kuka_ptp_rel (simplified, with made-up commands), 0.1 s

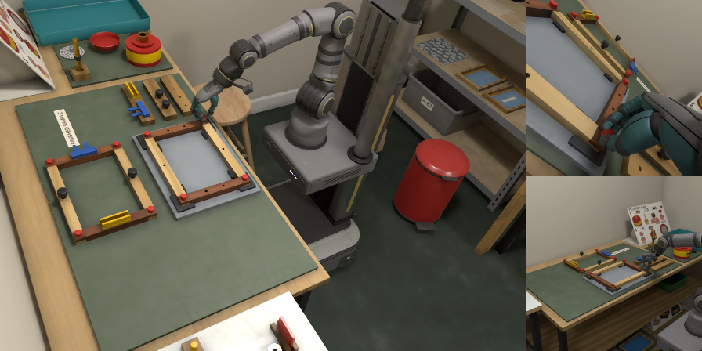R joints -19 -16 -23 122 -12 35 8, 439 -34 65, 2 -1 -100, 100 -9 2, 7, tips 13 29 104, 20 47 105, 6 51 105. Torso joints 328. Base. Camera 960 970 985, -43 -56 -71, -86 50 13

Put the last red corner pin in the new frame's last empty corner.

PTP_REL {A1 0.02, A2 0.03, A3 0.00, A4 0.07, A5 0.01, A6 -0.10, A7 -0.01}
GRIP(0.0)
SET_thumb({thumb_x 0.0, thumb_y 2.0, thumb_z -2.0})
SET_index({index_x 0.0, index_y -1.0, index_z -1.0})
SET_middle({middle_x -0.1, middle_y -1.0, middle_z -1.0})
